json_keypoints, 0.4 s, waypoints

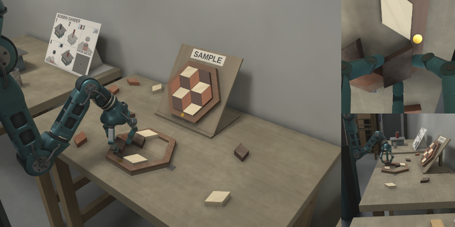R 364 104 63, 0 0 -100, -100 -5 0, 47, tips 0 -33 152, 26 15 152, -27 16 152. Base. Camera 307 -878 747, 21 83 -51, 96 -27 -4
{"arm": {"points": [364.0, 103.8, 183.3, 397.1, 105.4, 63.2, 330.3, 101.9, 63.4], "thumb": [0.0, -33.1, 152.1], "index": [26.5, 15.3, 151.9], "middle": [-27.4, 15.8, 151.7]}, "base": [0.0, 0.0, 0.000]}

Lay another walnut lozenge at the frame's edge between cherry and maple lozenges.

{"arm": {"points": [364.4, 103.4, 178.3, 390.2, 104.7, 58.2, 338.1, 101.5, 58.3], "thumb": [0.0, -24.8, 149.6], "index": [19.4, 8.2, 148.9], "middle": [-20.4, 7.8, 148.7]}, "base": [-0.1, 0.0, 0.000]}
